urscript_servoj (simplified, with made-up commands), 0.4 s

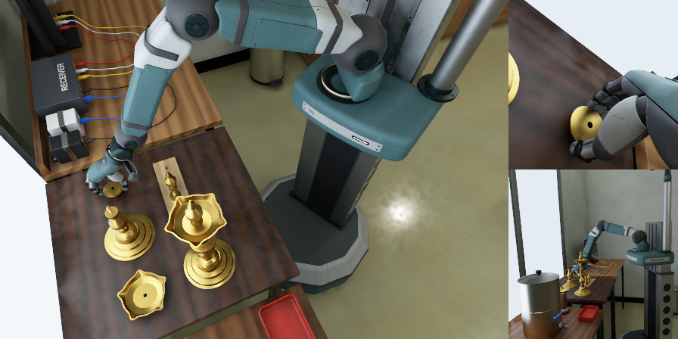R joints 41 66 87 -10 0, 546 -407 16, 0 0 -100, 75 -66 0, 51, tips 15 14 125, 21 79 126, 4 79 125. Torso joints 697. Base. Camera 670 218 855, -43 -35 -83, -64 77 1
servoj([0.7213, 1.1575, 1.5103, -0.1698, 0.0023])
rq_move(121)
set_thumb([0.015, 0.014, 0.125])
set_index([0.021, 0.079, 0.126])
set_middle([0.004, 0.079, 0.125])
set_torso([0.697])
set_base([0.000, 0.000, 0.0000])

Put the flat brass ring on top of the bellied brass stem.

servoj([0.7063, 0.9543, 1.6298, -0.0886, 0.0038])
rq_move(160)
set_thumb([0.016, 0.030, 0.123])
set_index([0.020, 0.068, 0.124])
set_middle([0.004, 0.073, 0.124])
set_base([0.000, 0.000, 0.0002])
